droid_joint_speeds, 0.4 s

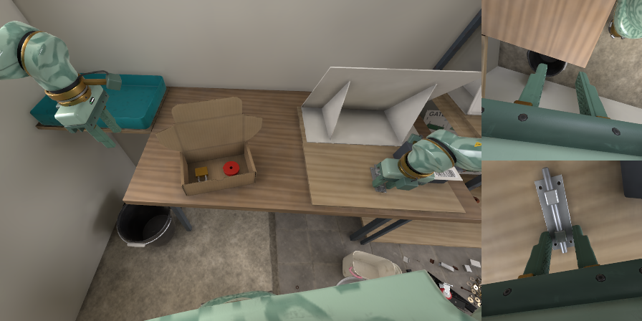R joints 97 81 -129 103 -124 53 -144, 384 -487 30, 15 -6 -99, -30 -95 1, 29. L joints 114 42 -120 88 -95 80 -80, 542 255 200, 1 -10 -100, -99 11 -2, 40. Torso joints 319. Base. Head -9 54. Camera 145 -11 585, 57 -9 -81, -15 -99 0

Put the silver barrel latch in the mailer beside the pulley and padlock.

[0.00, -0.01, 0.00, -0.01, 0.01, 0.00, 0.00, 1.00, 0.00, 0.00, 0.00, 0.00, 0.00, 0.00, 0.00, 0.64, 0.000, 0.000, 0.000, 0.000, 0.00, 0.00]
